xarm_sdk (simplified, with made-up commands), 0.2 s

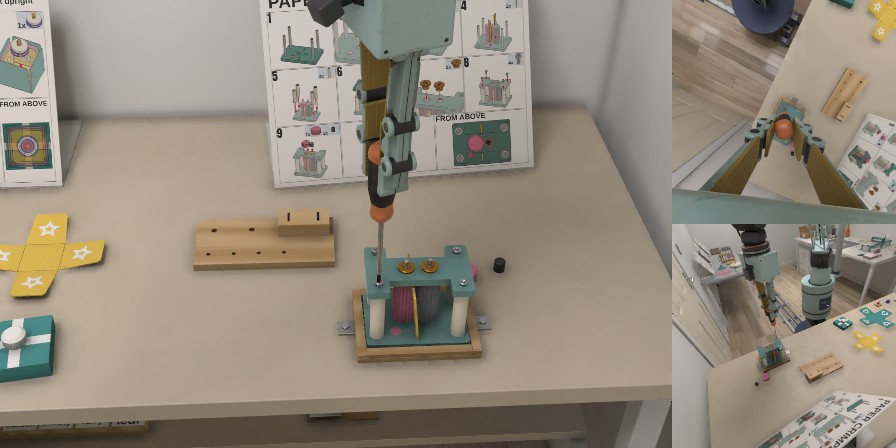R 492 -599 288, 0 0 -100, 95 33 0, 31. Base. Camera -322 -510 869, 77 -3 -63, -5 -100 0
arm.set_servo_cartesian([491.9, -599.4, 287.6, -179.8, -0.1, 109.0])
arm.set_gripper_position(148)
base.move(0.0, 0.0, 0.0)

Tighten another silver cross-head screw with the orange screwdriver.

arm.set_servo_cartesian([491.5, -598.5, 283.5, -179.8, -0.1, 87.5])
arm.set_gripper_position(98)
base.move(-0.2, 0.0, 0.0)
